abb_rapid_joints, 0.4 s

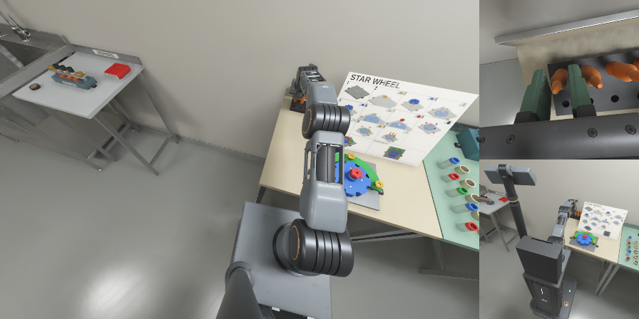R joints -4 63 46 -8 42 14, 777 33 65, 49 -5 -87, -11 -99 0, 24. Torso joints 478. Base. Head 12 60. Camera 5 180 638, 49 10 -87, 21 -98 0
MoveAbsJ [-4.0,62.9,45.9,-7.6,42.0,14.5], vmax, fine, tool0;
g_MoveTo 23.7;
Set_torso [477.5];
Set_base [0.0,0.0,0.0];
Set_head [12.0,60.1];

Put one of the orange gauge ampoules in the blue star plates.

MoveAbsJ [-4.0,63.5,46.0,-7.7,41.2,14.7], vmax, fine, tool0;
g_MoveTo 16.7;
